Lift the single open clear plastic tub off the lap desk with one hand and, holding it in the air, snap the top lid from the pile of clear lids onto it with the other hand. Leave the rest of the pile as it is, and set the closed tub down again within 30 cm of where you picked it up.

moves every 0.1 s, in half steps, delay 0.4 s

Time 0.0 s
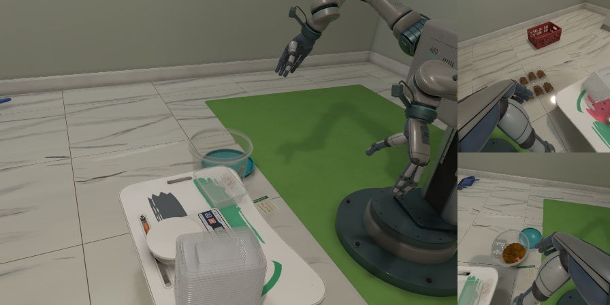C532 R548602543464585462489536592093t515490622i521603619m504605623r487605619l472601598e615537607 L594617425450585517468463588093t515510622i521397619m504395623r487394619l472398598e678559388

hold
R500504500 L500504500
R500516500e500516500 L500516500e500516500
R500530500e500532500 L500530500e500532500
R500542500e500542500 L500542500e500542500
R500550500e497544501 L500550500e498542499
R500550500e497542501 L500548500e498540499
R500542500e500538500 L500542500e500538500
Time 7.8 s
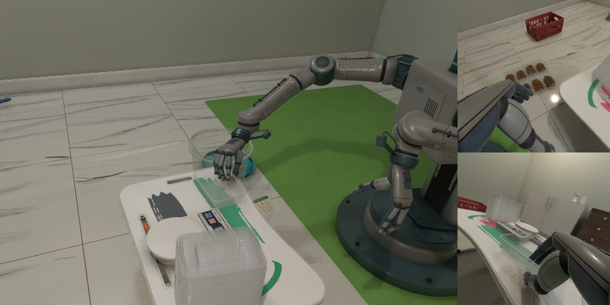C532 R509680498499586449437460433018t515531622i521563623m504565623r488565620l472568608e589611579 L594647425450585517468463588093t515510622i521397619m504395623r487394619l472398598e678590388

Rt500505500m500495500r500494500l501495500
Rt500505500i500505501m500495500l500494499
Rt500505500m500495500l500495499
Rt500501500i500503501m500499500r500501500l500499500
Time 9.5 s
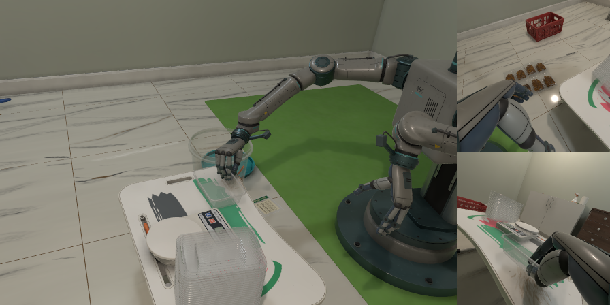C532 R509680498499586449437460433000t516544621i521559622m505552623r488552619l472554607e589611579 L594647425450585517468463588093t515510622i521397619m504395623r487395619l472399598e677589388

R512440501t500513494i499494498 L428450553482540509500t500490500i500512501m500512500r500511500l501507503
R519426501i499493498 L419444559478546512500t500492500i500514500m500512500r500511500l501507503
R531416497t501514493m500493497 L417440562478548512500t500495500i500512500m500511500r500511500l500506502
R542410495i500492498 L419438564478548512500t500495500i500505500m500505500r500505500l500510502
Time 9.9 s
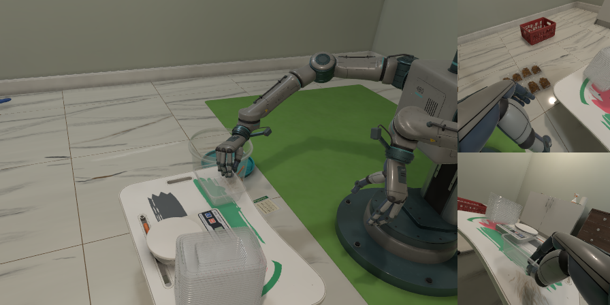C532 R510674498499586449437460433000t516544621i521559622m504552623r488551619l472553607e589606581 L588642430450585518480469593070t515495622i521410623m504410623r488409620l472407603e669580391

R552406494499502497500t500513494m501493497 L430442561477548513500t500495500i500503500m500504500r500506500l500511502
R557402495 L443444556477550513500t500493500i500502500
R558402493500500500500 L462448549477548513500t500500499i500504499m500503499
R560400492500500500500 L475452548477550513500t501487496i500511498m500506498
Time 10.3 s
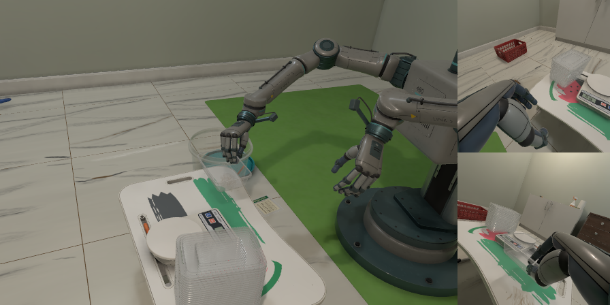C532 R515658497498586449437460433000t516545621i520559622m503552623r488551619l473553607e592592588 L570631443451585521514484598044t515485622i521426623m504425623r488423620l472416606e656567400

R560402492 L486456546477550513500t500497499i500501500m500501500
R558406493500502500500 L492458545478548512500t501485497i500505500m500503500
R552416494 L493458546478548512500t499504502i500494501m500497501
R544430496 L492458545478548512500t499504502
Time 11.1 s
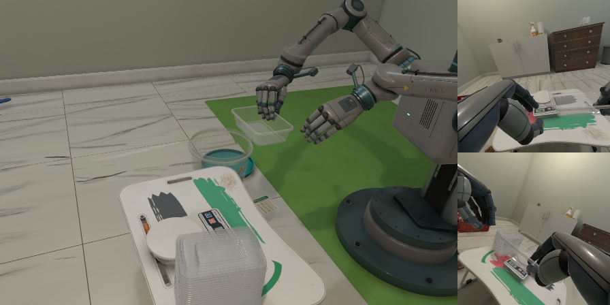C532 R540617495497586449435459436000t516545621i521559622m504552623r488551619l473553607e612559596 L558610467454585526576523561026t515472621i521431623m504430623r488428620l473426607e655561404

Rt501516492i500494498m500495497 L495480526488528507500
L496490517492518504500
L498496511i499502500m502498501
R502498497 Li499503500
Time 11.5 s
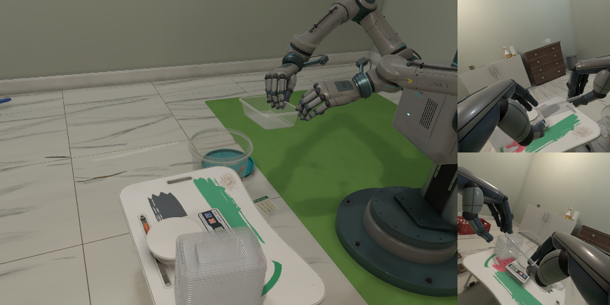C532 R543611495497586449434460436000t515543622i521558622m504551622r488551619l473553607e616555595 L556602475455586526588537528034t515477622i521427623m503428623r488428620l473426607e656562403

Lm502497501
Li499504500m502496501
hold
L503504499i499505499
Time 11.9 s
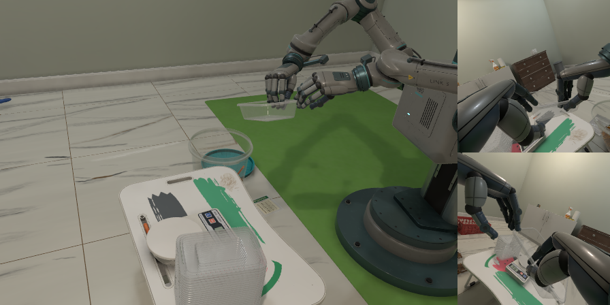C532 R543612495497586449434460436000t516543621i521558622m504550622r488551619l472553607e616555595 L556599478456586526590541517034t515477622i522426623m503430622r488428620l473426607e656562403

L505500496m502495501
L507494493i499506499
L509490489m502494502
R499500497503498502500t499516493m501496498 L511490488i499505499
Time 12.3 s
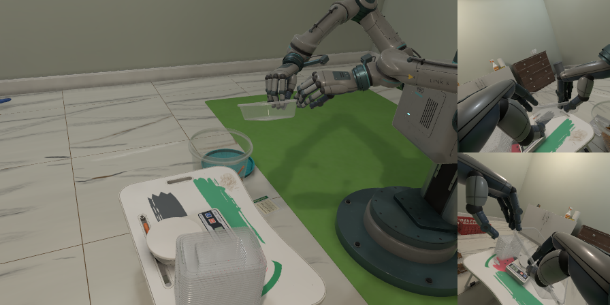C532 R543612495497586449434460436000t516543621i521558622m504550622r488551619l472553607e616555595 L556599478456586527590541517034t515477622i522426623m504430622r488428620l473426607e656562403

R501500496505498503500 L509492489i499502500
R502500494511498505500 L504496493i500498500m499502499
R503500492514498507500 L502498497i501496501m498503499
R504498491518498509500 L499500497
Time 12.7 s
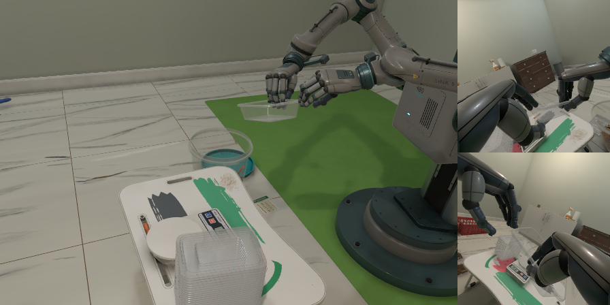C532 R543611495497586450435460435000t516544621i521558622m504551622r488551619l472553607e616555595 L558597476456586527590541516034t515477622i521431622m506425624r488428620l473426607e659563401

R505498489519498511500 L498502499
R505498489520498509500 L497506501500502500500m500501500
R505500489519496508500t499514493m500493497 L497510501
R503500488518496509500 L497514501
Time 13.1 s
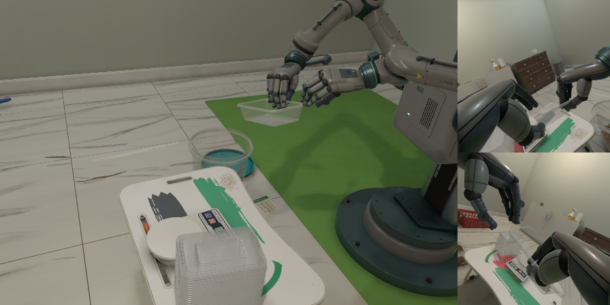C532 R544611493493591458438463430000t516544621i521558622m505552623r488551619l472553607e618549589 L559596475456586527590540516034t515477622i521428623m504427623r488428620l473426607e660564400

R503500488519498511500e522474450 L496516502499500497500
R505498489518498509500e525476449 L496512502
R504500491516498508500 L497508501
R502500494511498505500
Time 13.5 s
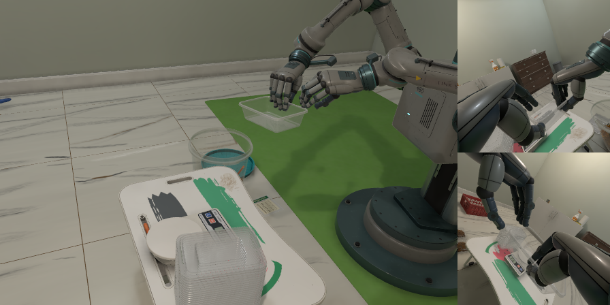C532 R545611491488595472442470424000t516544621i521558622m504552623r488551619l472553607e622543579 L558598476457586527590540516034t515477622i521428623m504428623r488428620l473426607e659564400

R502500497508498503500
R501500498
hold
hold
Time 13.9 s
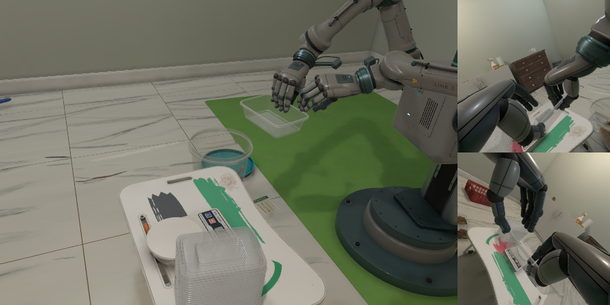C532 R545611490482597482445475420000t516544621i521558622m504552623r488551619l472553607e626540572 L557600476458587527591539516034t515477622i521428623m504428623r488428620l473426607e658564401

hold
L499502502504496501500
L499504502507492500500
L499510504513488499500
L497516508516484498500
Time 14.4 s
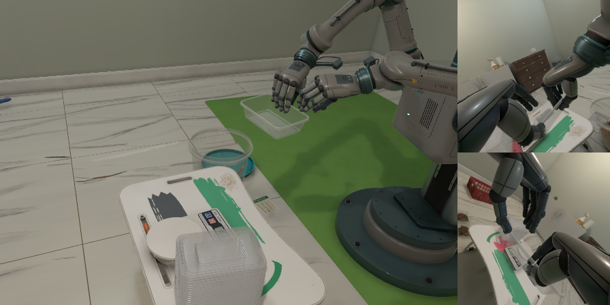C532 R545611490482597484446477419000t516544621i521558622m504552623r488551619l472553607e626539569 L557600476458587527591539515034t515477622i521428623m504428623r488428620l473426607e658564401

L492526512514486497500
L487532515508490498500
L484532513
L485530512
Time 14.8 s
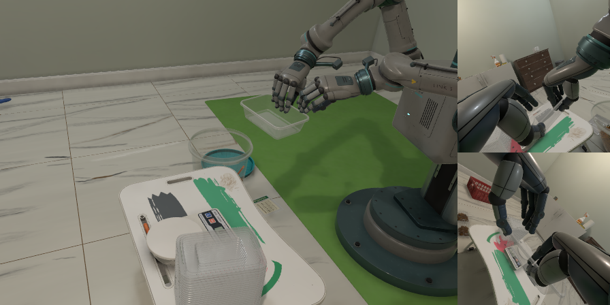C532 R545611490482597484446477419000t516544621i521558622m504552623r488551619l472553607e626539569 L557601476456585530590538523034t515477622i521428623m504428623r488428620l473426607e657564401

L490522508
L492514504
hold
L500502500l500501500
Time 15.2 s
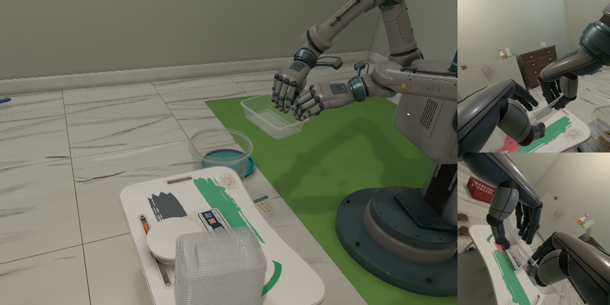C532 R545612490482597484446477419000t516544621i521558622m504552623r488551619l472553607e626539569 L554607479455583532588535532034t515477622i521428623m504428623r488428620l473426607e652563404

hold
hold
Rt498514493 Lt500495500i500507500m500506500r500506500l499508501
hold
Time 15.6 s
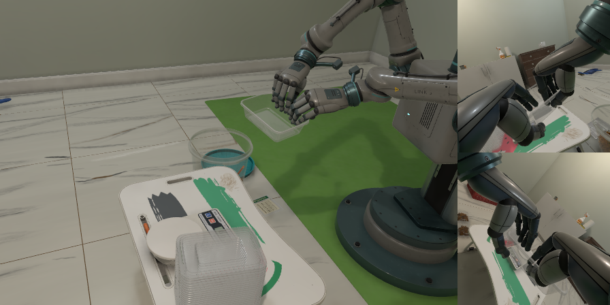C532 R545612490482597484446477419000t516544621i521558622m504552623r488551619l472553607e626539569 L553610480455583532588535532034t515477622i521428623m504428623r488428620l473425607e649563405

Lt500495500i500508499m500506499r500506500l500506500
Lt500496500i500508499m500506500r500506500l500495500
Lt500496500m500505500r500506500l500493500
Lt500496500m500505500r500506500
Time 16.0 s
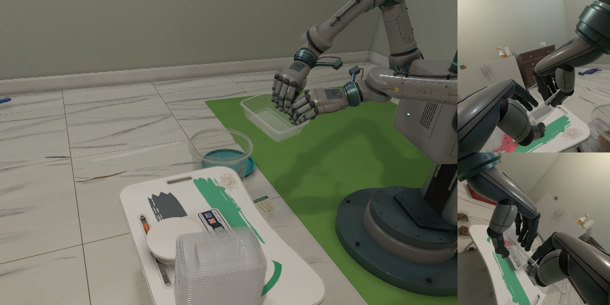C532 R545612490482597484446477419000t516544621i521557622m504552623r488551619l472553607e626539569 L553610480455583532588535532028t515475622i521431623m504431623r488431620l473430608e649563405

Lt500495500i500503499m500506500r500506500
Lt500495500i500505499m500505500r500506500l500498500
Ri500496499m501492496 Lt500495500i500503499m500505500r500506500
Lt500496500i500496501m500505500r500505499
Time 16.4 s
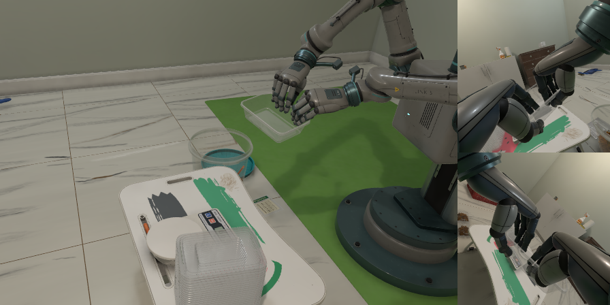C532 R545612490482597484446477419000t515544621i521557622m504552623r488551619l472553607e626539569 L553610480455583532588535532015t515469622i521440622m504438623r488438620l473427608e649563405

Lt500496500i500493501m500505500
Lt500496500m500504500
Lt500495500r500501500
Lt500495500
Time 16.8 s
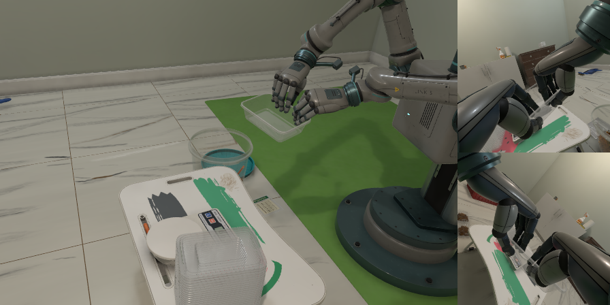C532 R545612490482597484446477419000t515544621i521557622m504552623r488551619l472553607e626539569 L553610480455583532588535532005t515464622i521443622m504444623r488446620l473425608e649563405

Lt500496498i499503499m500501499
Lt501492496i499506499m500503499
Lt502488494i499508498m500504498l500501500
Lt502487494i500507499m500505498
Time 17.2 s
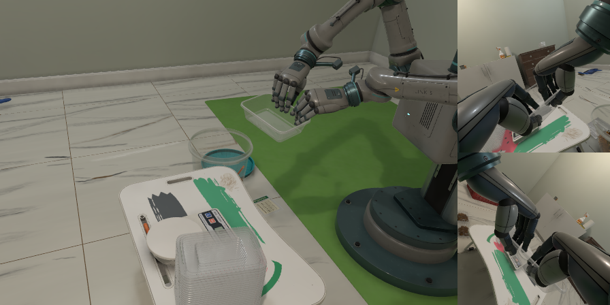C532 R545611490482597484446477419000t515544621i521557622m505552623r488551619l472553607e626539569 L553610480455583532588535532002t515460623i521437623m504449623r488448619l473425608e649563405

Lt501486493i500506498m501505497l500502500
Lt501484492i500507498m501506497l500504500
hold
Rt499514494i500496499 Ll499504500
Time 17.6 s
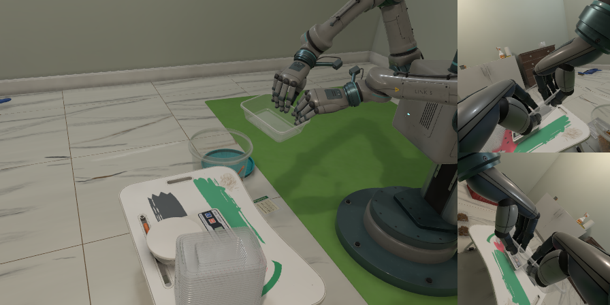C532 R545611490482597484446477419000t515544621i521557622m505552623r488551619l472553607e626539569 L553611480455583532588535532000t516458621i520442622m504449623r488448619l473425608e649563405

Rt498504499i500508501m500498498r500501500 Ll499504500
Rt497480505i501534500m499521502r498515503l498506501 Li500507498
Rt499443499i501557489m498551497r497542501l491525500
Rt499428489i500562477m499574483r498562491l493550489 Lt501484492i500509497m501506497r500501500
Rt500446484i499542476m500557478r499563477l496558474
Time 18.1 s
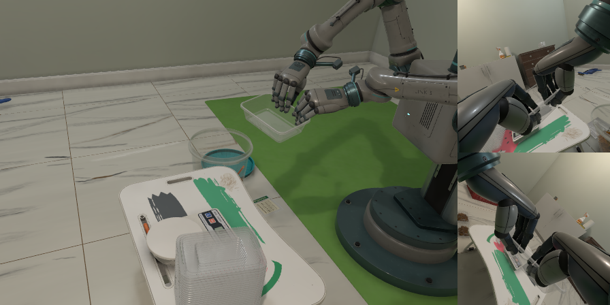C532 R545611490482597484446477419000t516544621i521558622m505552623r488551619l472553607e626539569 L553611481455583532588535532000t516457621i521443622m504450623r488448619l473428607e649563405

Rt500469483i499517487r503540479l502543471
Rt501487489i500504495l502520482
Rr502506495l504506493
Rt501501501i500493506m500495505r501496504l504498502 Lt499487494i499508498l500501500
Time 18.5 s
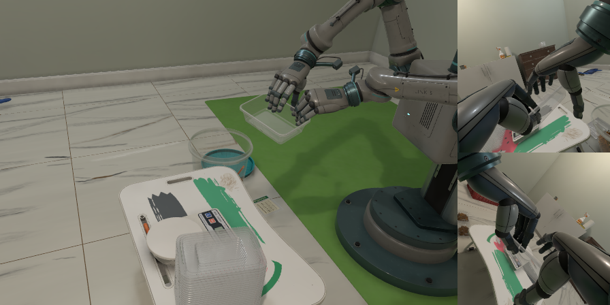C532 R545612490482597484446477419093t514476616i522626604m504623611r485613613l464602599e626539569 L553610480455583532588535532000t516457621i521442622m505450622r488449619l473430607e649563405

R502492501t501508506i500494505m500489509r500490509l503497504 Lt499491496i500506498m500505498
R503484507t500509508i500494505m500495505r500495505l501497504
R501474513498500499500t500504503i500495504m500495504r500495504l501498503 Ll500501500
R498468518494502494500t500502500l501497503
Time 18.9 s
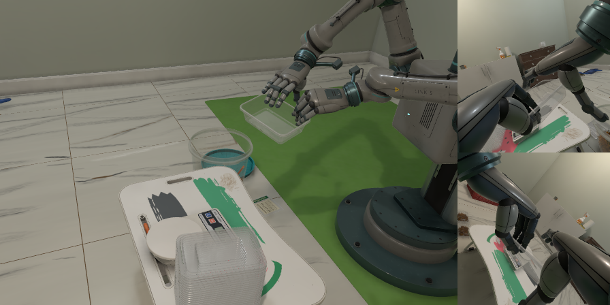C532 R545611490482597484446477419093t515464606i521629601m504631605r487631601l469621581e626539569 L553610480455583532588535532000t516457621i521442622m505450622r488449619l473430607e649563405

R490464525488508485500t500502501i500501500m500499500
R480466533482512473500t500507504i500499500m500498500r500499501
R468476537474514463500t500502502i500499501m500499501
R458484541468518454500t500504501i500496502m500498501 L498500499500502500500
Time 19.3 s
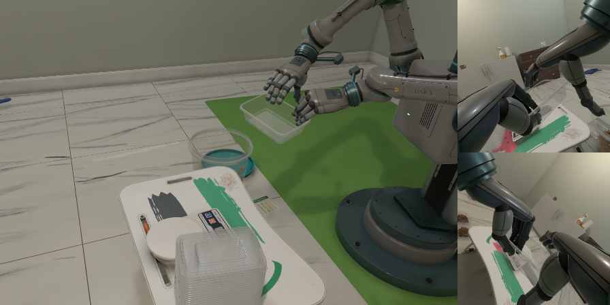C532 R545606492483597482445476420093t515471612i521621608m504622612r488623608l471617586e629538571 L553610480455583532588535532000t516458621i521443622m505450623r488449619l473431607e649563405

R452490543464520449500t500507503i500495503m500497502 L496500499497504501500
R452492543461522450500t500497498i500500501m500501500 L497500498496506502500
R452498543460522449500t500494498i500502500m500501500 L498502499496508502500
R456502540459518451500i500502499 L498500499494508501500
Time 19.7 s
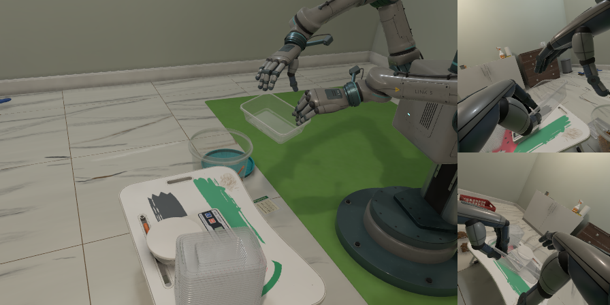C532 R541601498502595468433478429093t515476615i521620608m504621612r488622609l471616587e626540576 L553610480455583532588535532000t516458621i521443622m505450623r488449619l473431607e649563405

R458514537455514453500t500498499 L496500499493508503500
R463526530453510459500 L496500499493508503500t498490496l501500500
R467542524447506460500 L495502497494510501500
R473554518444502465500t500499500 L496500499494510501500
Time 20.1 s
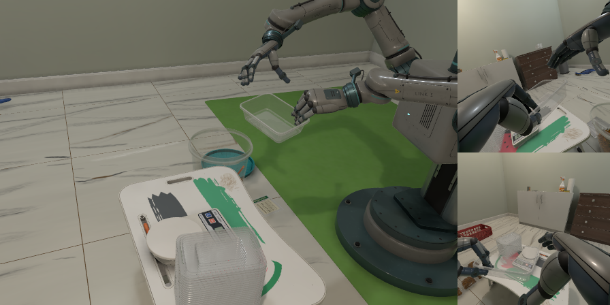C532 R530599507532571437415492448093t515473614i521620609m504621613r488622609l471616587e612553585 L552611480456584532589537526000t516458621i521443622m505450623r488449619l473431607e650564404

R474560517439502469500e454606522 L496500499493508503500
R475562512436502469500 L497500498493508503500
R483560501436500469500t500499500 L497500498496508502500
R491558492439500469500 L497500498496506502500
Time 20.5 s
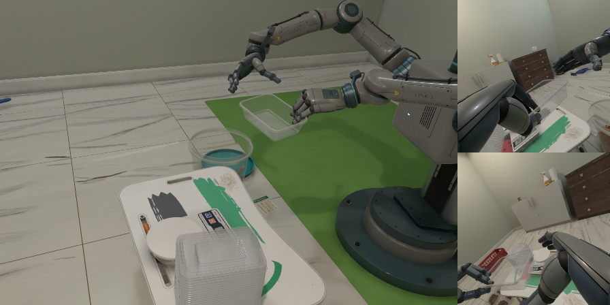C532 R524604511543537418412500453093t515476615i521619609m504621613r488622609l471616587e604565591 L551611480456585531590540519000t516458621i521443622m505450623r488449619l474430607e650565404

R502550479439500469500 L498500499496506502500
R508548470437500468500 L498498499
R514544461437500468500
R517540456439500469500
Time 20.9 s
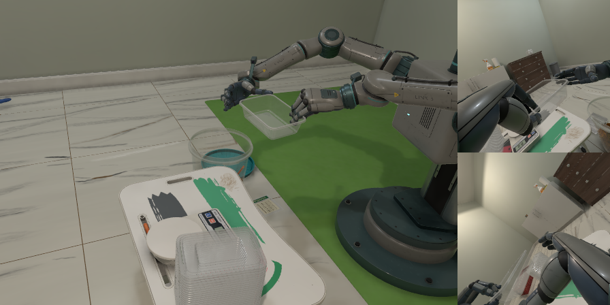C532 R520616512545480413411500454093t515473615i521619609m504621613r488622609l471616587e594595593 L550611479457585529590542511000t516458621i521443622m505450623r488449619l474430607e651565403

R523536448437500468500
R526530443437500468500
R533520433437500468500
R536510425439500469500
